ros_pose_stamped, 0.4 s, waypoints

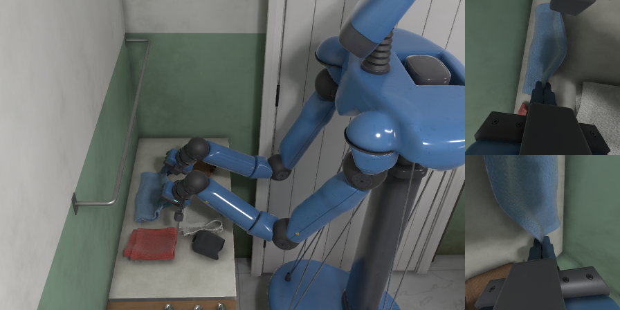R 645 -220 840, 55 -37 -75, 80 -1 60, 7. L 647 -47 841, 55 -38 -75, -81 0 -59, 6. Base. Camera 475 1187 2014, -4 -79 -62, -100 4 2
right_pose: {position: {x: 0.6455, y: -0.2200, z: 0.8405}, orientation: {x: 0.703, y: 0.615, z: 0.090, w: 0.344}}
right_gripper: {position: 0.0070}
left_pose: {position: {x: 0.6473, y: -0.0471, z: 0.8408}, orientation: {x: -0.618, y: 0.700, z: -0.346, w: 0.086}}
left_gripper: {position: 0.0057}
base: {forward: 0.0000, left: 0.0000, turn_left: 0.000}

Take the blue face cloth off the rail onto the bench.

right_pose: {position: {x: 0.6246, y: -0.2199, z: 0.8112}, orientation: {x: 0.704, y: 0.619, z: 0.083, w: 0.338}}
right_gripper: {position: 0.0061}
left_pose: {position: {x: 0.6257, y: -0.0463, z: 0.8117}, orientation: {x: -0.622, y: 0.702, z: -0.338, w: 0.080}}
left_gripper: {position: 0.0052}
base: {forward: -0.0002, left: 0.0001, turn_left: 0.000}
